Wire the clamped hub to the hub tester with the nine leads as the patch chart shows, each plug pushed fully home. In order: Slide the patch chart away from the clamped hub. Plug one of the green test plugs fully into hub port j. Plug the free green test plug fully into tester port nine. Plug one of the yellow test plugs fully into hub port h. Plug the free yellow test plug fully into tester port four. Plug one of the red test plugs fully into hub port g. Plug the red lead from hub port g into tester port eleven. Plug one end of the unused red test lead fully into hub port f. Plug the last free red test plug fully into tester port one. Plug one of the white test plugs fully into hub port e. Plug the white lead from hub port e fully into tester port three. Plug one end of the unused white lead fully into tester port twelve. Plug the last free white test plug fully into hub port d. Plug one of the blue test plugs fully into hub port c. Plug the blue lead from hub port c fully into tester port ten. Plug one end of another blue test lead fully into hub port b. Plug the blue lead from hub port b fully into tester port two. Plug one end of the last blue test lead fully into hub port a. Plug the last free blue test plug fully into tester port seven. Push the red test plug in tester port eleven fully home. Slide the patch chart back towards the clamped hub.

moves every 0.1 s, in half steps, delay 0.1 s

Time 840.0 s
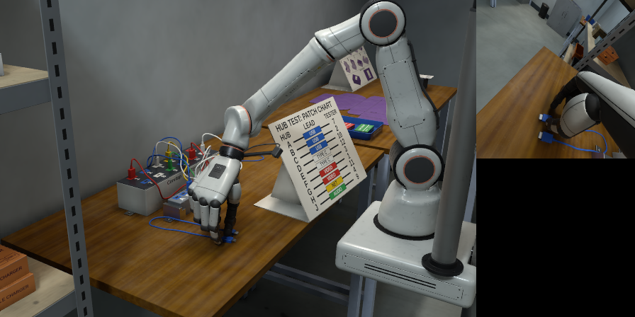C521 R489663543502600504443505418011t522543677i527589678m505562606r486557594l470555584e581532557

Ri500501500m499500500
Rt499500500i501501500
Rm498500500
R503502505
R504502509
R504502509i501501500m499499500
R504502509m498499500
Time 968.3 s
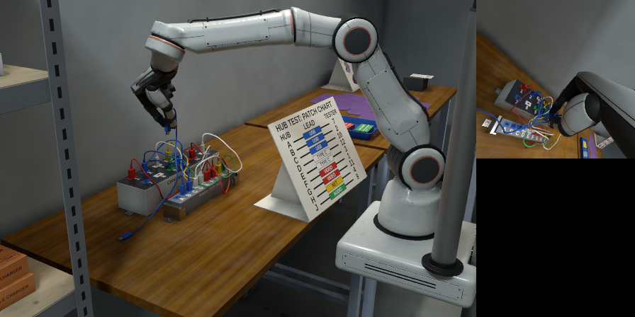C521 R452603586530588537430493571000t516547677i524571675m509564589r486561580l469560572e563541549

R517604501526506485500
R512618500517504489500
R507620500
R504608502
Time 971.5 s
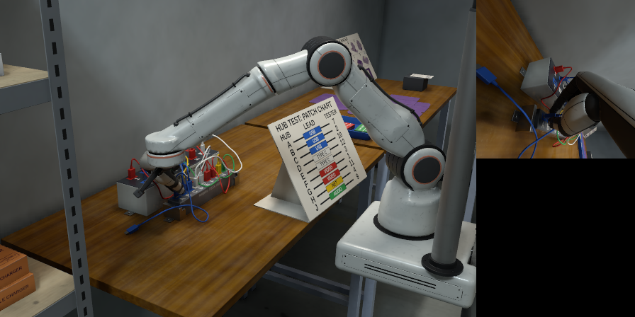C521 R454649586535579550434483573000t516548677i524572675m509564589r486561580l469560572e548553544

hold
R502502499
hold
hold
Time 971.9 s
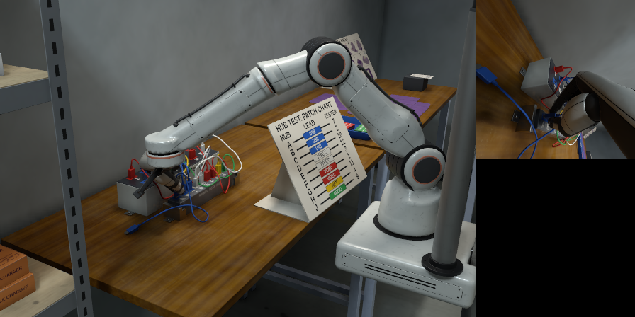C521 R454649585535579550434483573000t516548677i524572675m509564589r486561580l469560572e548553544

hold
hold
R503502501498500501500
R506502501490500507500
R507500503482500512500
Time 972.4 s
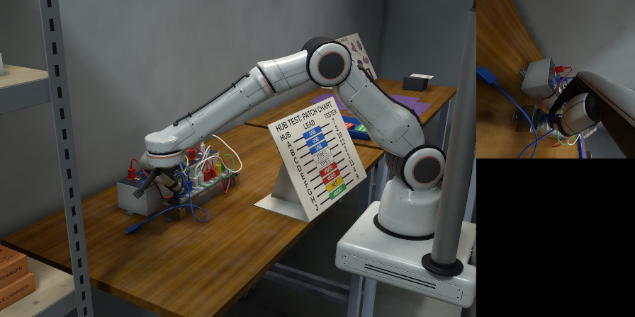C521 R454649585534581548434483574000t516548677i524572675m509564589r486561580l469560572e549552544

R508500504475500516500
R508500504472500519500
R507498507470500520500
R509498506470500520500
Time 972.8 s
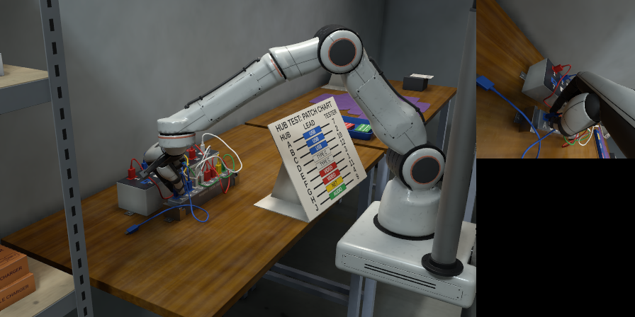C521 R455650586523592531436490576000t516548677i524572675m509564589r486561580l469560572e557545549

R508498504474502519500
R505498504479502516500
R504498502487500509500
hold
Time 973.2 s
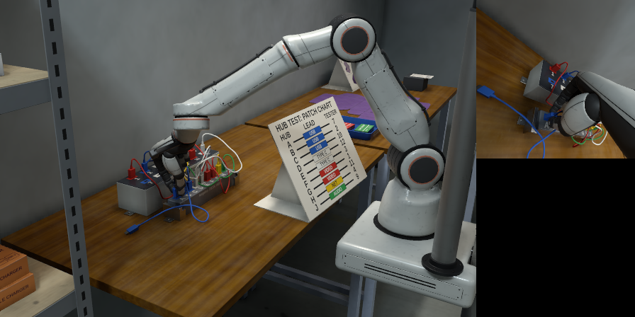C521 R455650586513598516437495578000t516548677i524572675m509564589r486561580l469560572e564540552

hold
R503502501501502502500t508519494i503483492l500500501
R506506501501504502500t509532488i505473485m500500501l501499501
R506508501501504502500t510536486i506469482
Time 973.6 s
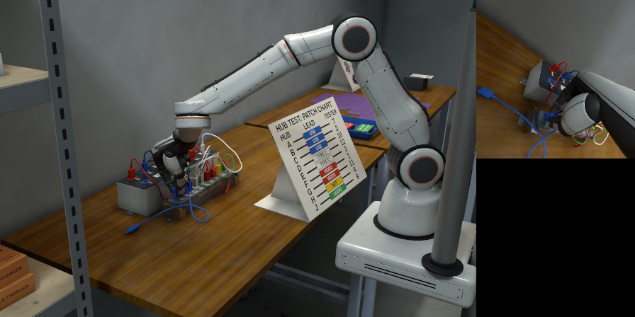C521 R455650586512598516438495578000t516548676i525571675m509564589r486561580l469559572e564540552

R504510499t510537486i506468482l501500500
R504514499t510541483i505473486m500500499
R504516499503500501500
R504518499
